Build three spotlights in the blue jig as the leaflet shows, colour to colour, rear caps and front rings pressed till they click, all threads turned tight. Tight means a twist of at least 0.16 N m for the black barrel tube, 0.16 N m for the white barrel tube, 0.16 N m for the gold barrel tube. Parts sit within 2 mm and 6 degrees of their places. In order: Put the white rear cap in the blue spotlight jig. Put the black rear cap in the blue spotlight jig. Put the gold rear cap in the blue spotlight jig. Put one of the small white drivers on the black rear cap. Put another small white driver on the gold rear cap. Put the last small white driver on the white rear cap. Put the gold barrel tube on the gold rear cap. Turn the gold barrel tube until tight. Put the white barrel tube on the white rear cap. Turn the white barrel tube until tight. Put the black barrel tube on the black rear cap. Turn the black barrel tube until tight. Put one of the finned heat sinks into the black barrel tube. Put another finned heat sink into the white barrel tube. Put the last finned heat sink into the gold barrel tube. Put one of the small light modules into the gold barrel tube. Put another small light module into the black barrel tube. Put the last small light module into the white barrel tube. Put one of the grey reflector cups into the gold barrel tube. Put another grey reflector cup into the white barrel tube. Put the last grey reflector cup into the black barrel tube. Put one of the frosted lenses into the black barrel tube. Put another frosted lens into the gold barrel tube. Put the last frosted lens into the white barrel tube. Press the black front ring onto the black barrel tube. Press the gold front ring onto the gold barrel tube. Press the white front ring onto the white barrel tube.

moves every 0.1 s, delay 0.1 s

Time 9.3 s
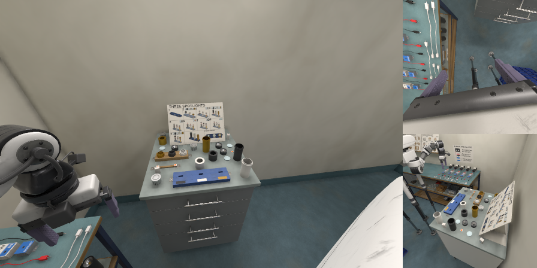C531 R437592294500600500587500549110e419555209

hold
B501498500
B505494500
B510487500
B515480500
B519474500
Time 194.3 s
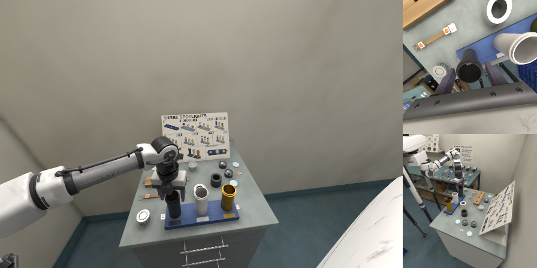C531 R478621331500600500599500513068e412557269

R500500500500446500500e499502500
R500500500500446500500e499504501
R500500500500445500500e499500499
R500500500500445500500e499502500
R500500500501446500500
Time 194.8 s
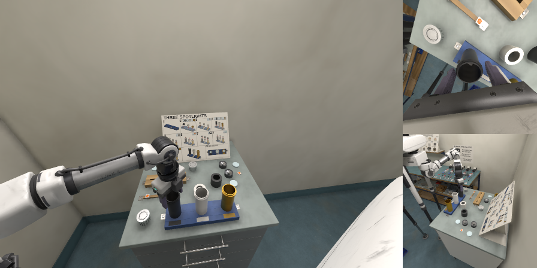C531 R477621331500600500540500592068e412557269

R500500500501446500500
R500500500500449500500
R500500500500468499500
hold
R500500500500499500500
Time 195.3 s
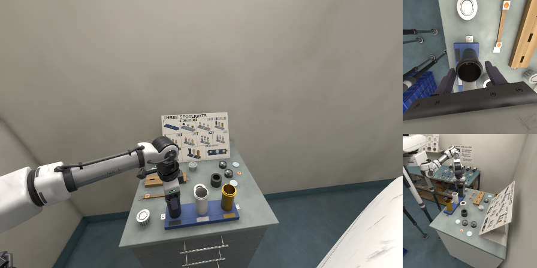C531 R477621331500600500464500593068e414552268

hold
R500500500500500500460
R500500500500500500460
R500500500500500500460
hold
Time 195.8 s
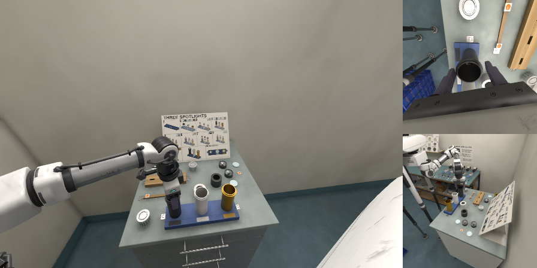C531 R478621331500600500462500593063e414552268

R500500500500500500460
R500500500500500500490
R500500500500500500490
R500500500500500500490
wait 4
R500500500500523500500e498506501
R500500500500546500500
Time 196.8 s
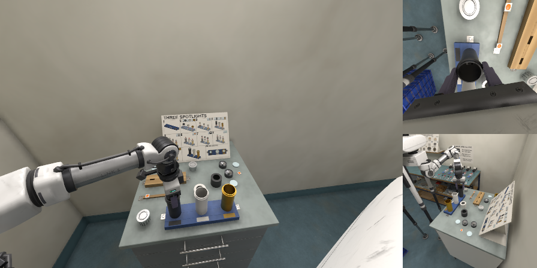C531 R478621331500600500466500594056e414552268

R500500500500554500500
R500500500500554500500e494520504
R500500500500554500500
R500500501500554500500e496518504
R500500501500554500500
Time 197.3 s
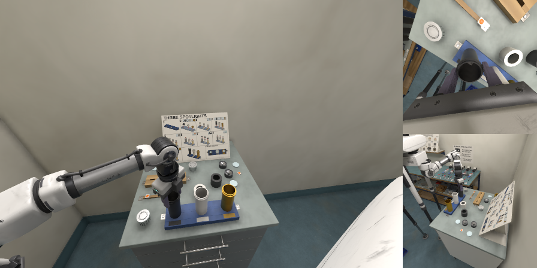C531 R478622331500600500562500578056e411562270

R500500501500555500500e497517504
R500500501500555500500
R500500501500554500500
R500500501500554500500e499516505
R500500501500552500500
